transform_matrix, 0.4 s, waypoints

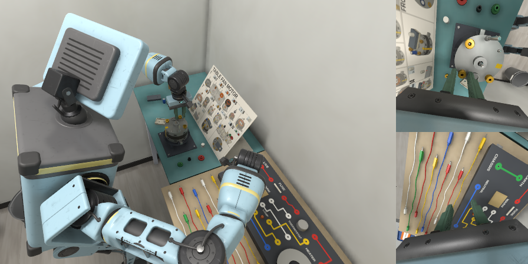R 497 -355 1012, -1 -1 -100, 86 52 -1, 42. L 507 132 995, 0 0 -100, -99 14 0, 26. Base. Camera 158 -609 1794, 35 56 -75, 87 -50 3
right matrix: -0.516 0.857 -0.010 0.497 0.857 0.516 -0.008 -0.355 -0.002 -0.013 -1.000 1.012; gripper: 0.042
left matrix: -0.138 -0.990 0.001 0.507 -0.990 0.138 -0.002 0.132 0.002 -0.002 -1.000 0.995; gripper: 0.026
base: 0.000 0.000 0.000

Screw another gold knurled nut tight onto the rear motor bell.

right matrix: -0.516 0.857 -0.009 0.496 0.857 0.516 -0.008 -0.355 -0.002 -0.012 -1.000 1.013
left matrix: -0.030 -1.000 -0.001 0.506 -1.000 0.030 0.001 0.132 -0.001 0.001 -1.000 0.995; gripper: 0.000
